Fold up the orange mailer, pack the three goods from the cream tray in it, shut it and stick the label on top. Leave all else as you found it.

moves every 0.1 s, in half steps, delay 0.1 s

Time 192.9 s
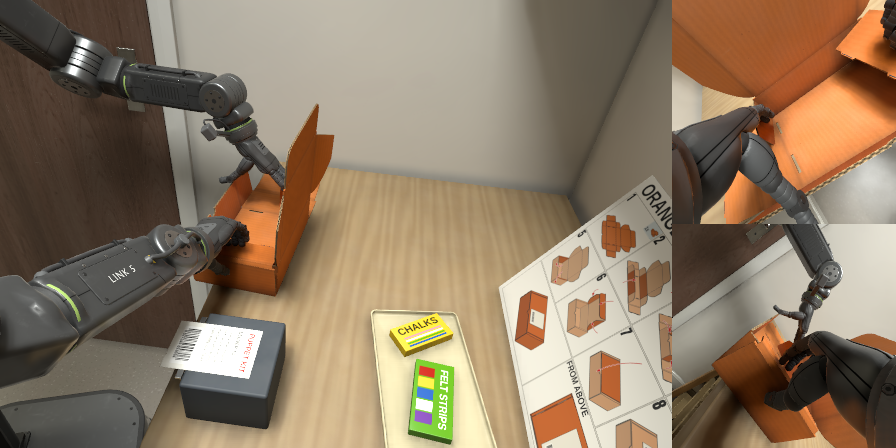C537 R466633403532588536501462593040t513513605i517566606m504565605r489560603l477562592e435569303 L471637454482598490403483517081t513531589i518390590m504389591r489387587l474396571e384589483

Lm496500500
L497504500497500497500
L497510500497500490500r504504503
L496516501496500483500r504505503
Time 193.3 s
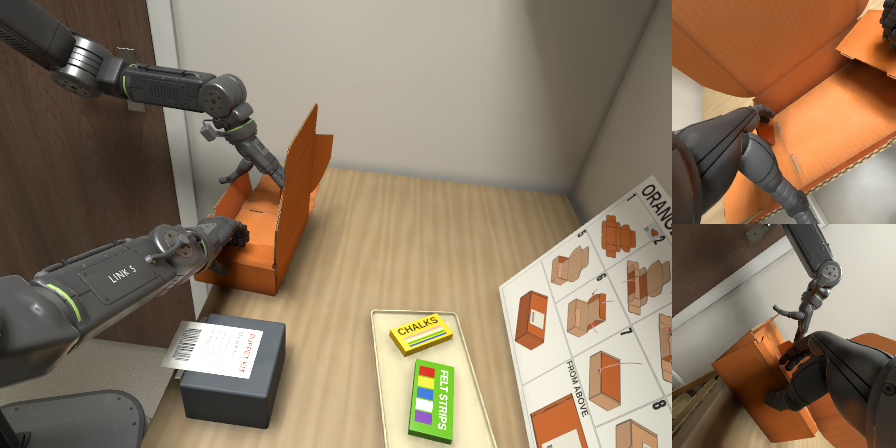C537 R466633403532588536501462593040t513513605i517566606m504565605r489560603l477562592e435569303 L471637454483598489403485517081t513531589i518390590m504390591r489388587l474396571e383589483

L496518501495500478500t498500500m496499499
L496518501495500481500
L498514501m495499499
Lm495498499
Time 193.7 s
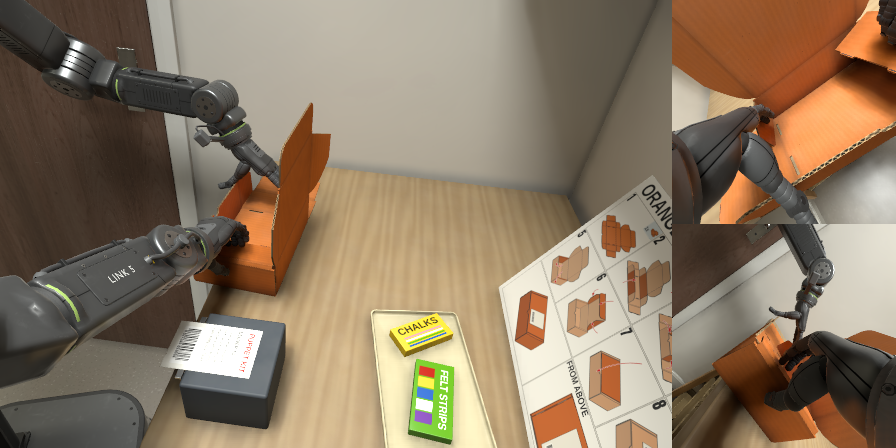C537 R466633403532588536501462593040t513513605i517566606m504565605r489560603l477562592e435569303 L471640454493599487402495517081t512532589i518390590m504390591r489389588l474396571e379591484

Lt499499500
Lr505504502
hold
Lm495499498
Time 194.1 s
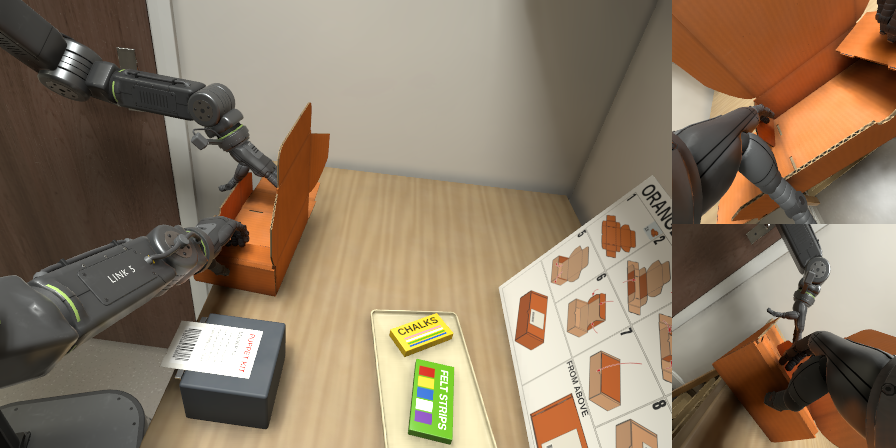C537 R466633403532588536501462593040t513513605i517566606m504565605r489560603l477562592e435569303 L471640454495599487402497517081t512531589i518390590m504390591r489389588l474396571e378591484

Lt487493505
Lt486491506
Lt489492505m495498499
Lt499498502
